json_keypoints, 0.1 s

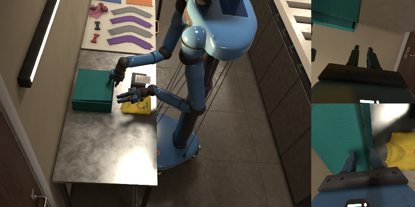R 486 -18 130, 30 0 -95, -95 -1 -30, 42. L 430 159 189, 93 16 -34, -17 99 0, 26. Base. Camera 388 1305 1653, -11 -61 -79, -99 0 13
{"right": {"points": [449.6, -18.5, 244.5, 515.6, -18.2, 139.6, 456.6, -18.5, 120.7]}, "left": {"points": [318.3, 139.8, 229.9, 425.7, 181.7, 189.2, 433.5, 136.1, 189.3]}, "base": [0.0, 0.0, 0.000]}

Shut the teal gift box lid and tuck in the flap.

{"right": {"points": [452.1, -19.2, 242.2, 515.4, -19.2, 135.6, 456.0, -19.6, 118.4]}, "left": {"points": [318.4, 139.8, 229.9, 425.7, 181.7, 189.2, 433.6, 136.1, 189.2]}, "base": [0.0, 0.1, 0.000]}
